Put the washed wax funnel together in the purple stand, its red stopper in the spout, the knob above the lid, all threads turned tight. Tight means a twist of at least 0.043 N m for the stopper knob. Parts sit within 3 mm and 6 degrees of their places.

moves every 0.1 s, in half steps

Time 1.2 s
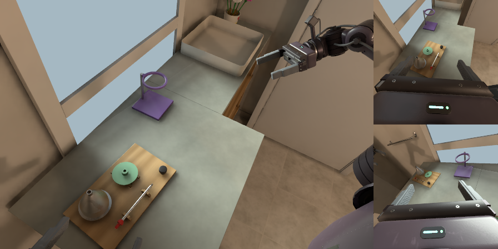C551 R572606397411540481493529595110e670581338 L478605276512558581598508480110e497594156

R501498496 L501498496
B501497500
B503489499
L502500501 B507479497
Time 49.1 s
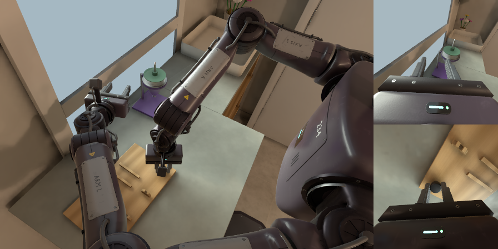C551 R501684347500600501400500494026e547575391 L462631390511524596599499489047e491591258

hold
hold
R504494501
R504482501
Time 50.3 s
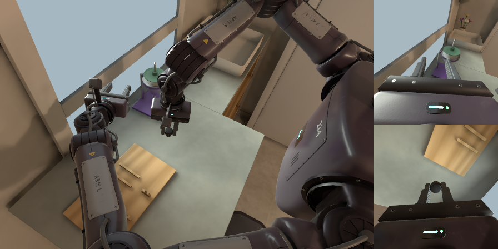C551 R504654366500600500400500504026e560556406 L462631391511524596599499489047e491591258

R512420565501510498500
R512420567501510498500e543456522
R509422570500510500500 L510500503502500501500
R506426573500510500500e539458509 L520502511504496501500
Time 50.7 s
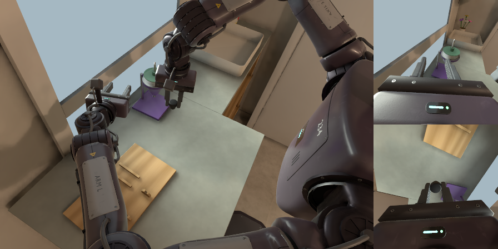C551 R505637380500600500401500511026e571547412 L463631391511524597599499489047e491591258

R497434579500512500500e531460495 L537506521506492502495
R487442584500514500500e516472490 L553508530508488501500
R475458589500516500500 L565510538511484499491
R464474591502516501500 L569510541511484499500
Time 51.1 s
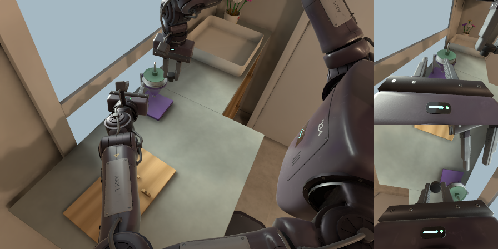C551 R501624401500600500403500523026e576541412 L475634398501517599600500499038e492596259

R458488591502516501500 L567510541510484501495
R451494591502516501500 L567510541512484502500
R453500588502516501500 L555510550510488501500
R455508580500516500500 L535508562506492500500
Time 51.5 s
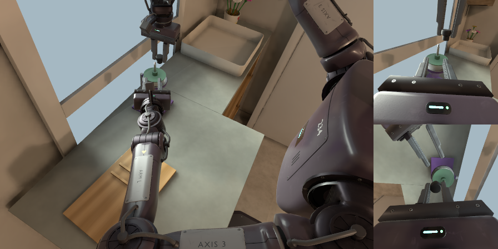C551 R490623421501600500406501535026e567545406 L487636409491510599600501509035e493604266

R469512557500512500500 L516506562
R486512525e472520476 L504504546502498501500
R501508504 L500500525
R508502494
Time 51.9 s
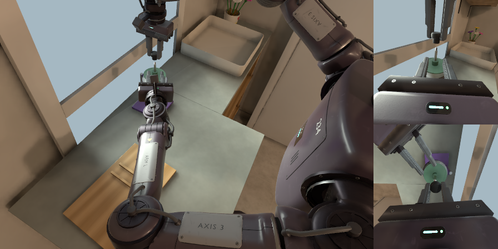C551 R487626427501600500408501538026e561549402 L488637418490508599599501510035e495607276

hold
hold
R501502498
hold
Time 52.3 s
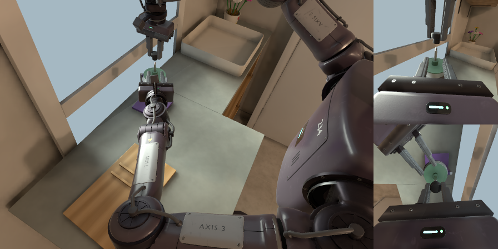C551 R487626427500600500408501538026e561549402 L488637418490509599599501510035e495607277

L503498499
hold
hold
R508498494 L503496497
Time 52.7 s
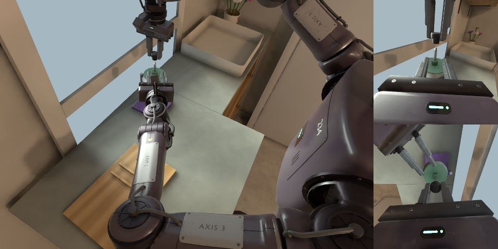C551 R487626427500600500408500538026e561549402 L488637418490509599599501510035e495607277

L501496496
hold
hold
L501498504
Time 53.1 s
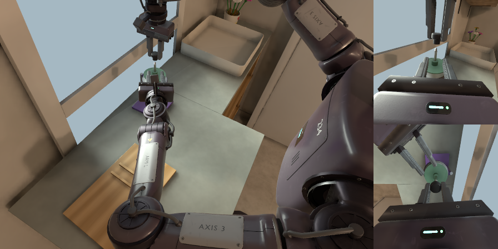C551 R487626426500600500408500538026e561549402 L488637418490509599599501510035e495607276

L501500511
L501502521
L499502529
L497502535499500497500
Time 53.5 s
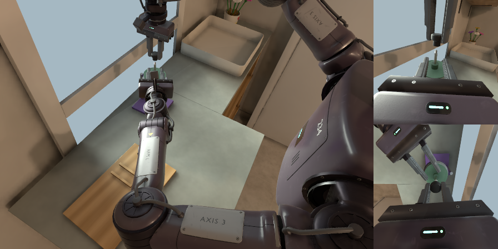C551 R487626426500600500408500538026e561549402 L487638423490509599599500510035e496608281

L498502533
L499500523500498500500
L500500513
R506498496 L501498504
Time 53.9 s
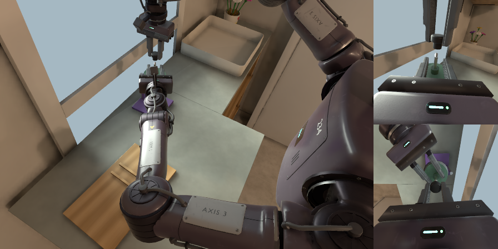C551 R487626427500600500408500538026e562549403 L487638428489509599599500511035e498609287

hold
hold
L501498498500500500465
hold
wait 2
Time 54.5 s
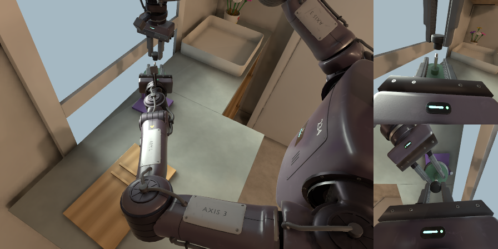C551 R487626426500600500408500538026e562548403 L487638429489509599599500511035e498609287

hold
hold
hold
hold
hold
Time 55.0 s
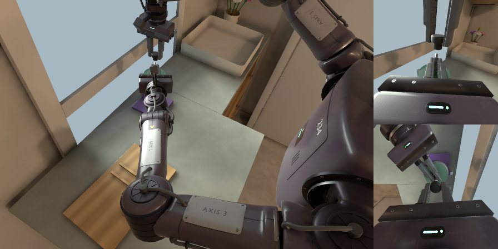C551 R487626426500600500408500538026e562548403 L487638429489509599599500511007e498609287

hold
hold
hold
L499498497
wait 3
R503502497502500501500
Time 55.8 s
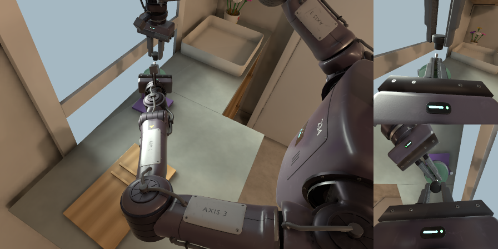C551 R487626426500600500408500538026e562548403 L486638429489509599599500511007e498609287

R503506499
R503510499
R503512499
R501512498
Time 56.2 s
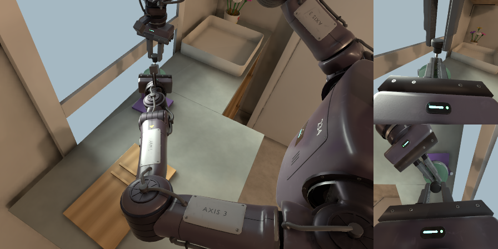C551 R487628427500600501408500538026e562549403 L486638429489509599599500511007e498609287

R503510499
R505508497
R505506497
R503504497
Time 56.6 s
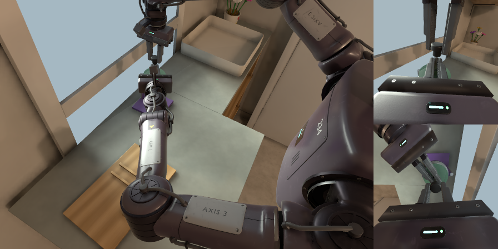C551 R487630427500600500408500538026e561550404 L486638429489509599599500511007e498609287

R503502497500508500500
R503502497502544501500
R503502497502582501500
R503502499500598500500
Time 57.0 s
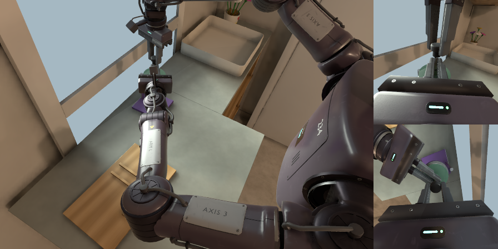C551 R487630427501600501431500572026e560552404 L486638429489509599599500511007e498609287

R503502499500602500500e487524496
R505502497502604501500e491512495
R505502497502604501500e493508496 Le500496506
R505502497502604501500e492508493
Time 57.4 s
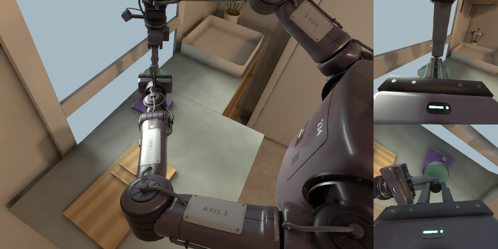C551 R487630427501600500501500600026e560554405 L486638429489509599599500511007e498608287

R504502499500602500500e489506490
R504502499500602500500e488510492
R503502497503602499500e489512490
R505502497503602499500e490510491
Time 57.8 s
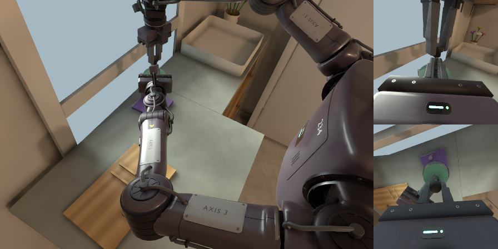C551 R487630427501600500571499571026e560554404 L486638429489509599599500511007e498608288

R505502497502604501500e491508495
R504502499500604500500e490510492
R504502499500602500500e488510492
R505502497501602498500e490508491
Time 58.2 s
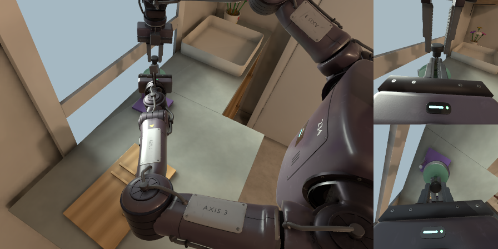C551 R487630427500600500600500501026e560554405 L486638429489509599599500511007e498608288

R505502497501602498500e490508491
R505502497501602498500e492508491
R505502497500602500500
R505502497500602500500e491512495
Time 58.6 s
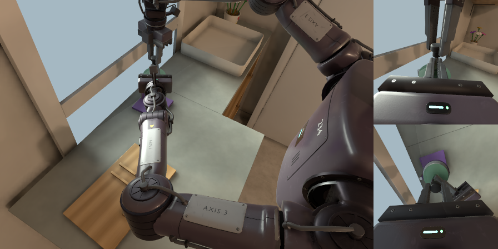C551 R487630427500600500572500431026e560555405 L486638429489509599599500511007e498608288

R505502497500602500500e490506492
R505502497501602498500e490508491
R505502497500604500500e489510494
R505502497500602500500e492508493
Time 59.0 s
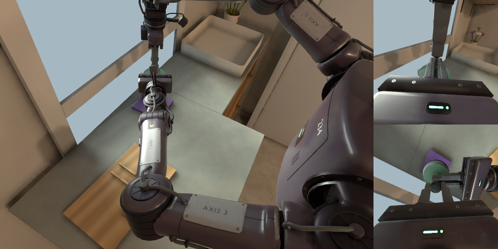C551 R487630427500600500502500400026e560555406 L486638429489509599599500511007e498608288

R505502497500602500500e490508492
R505502497500602500500e492508493
R505502497500602500500e492508493
R505502497500602500500
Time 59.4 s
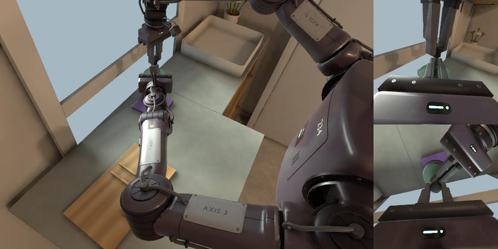C551 R487630427500600501432500427026e560554406 L486638429489509599599500511007e498608288

R503502497500596500500
R503502497500560500500
hold
R505502497499502502500
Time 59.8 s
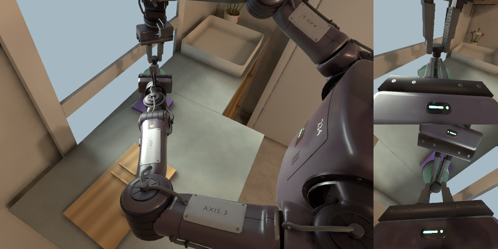C551 R487630427500600501410501456026e559557406 L486638429489509599599500511007e498608288

hold
hold
R503502497500500500512
L501498496
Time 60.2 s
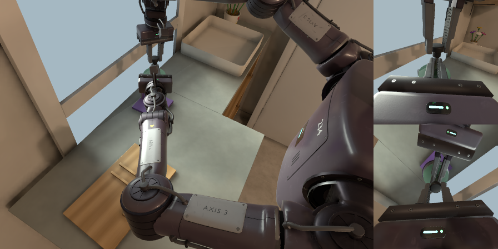C551 R487630427500600501410500457026e559557406 L486638429489509599599500511007e498608288

hold
hold
R503498497499492502500
R506496496499454502500
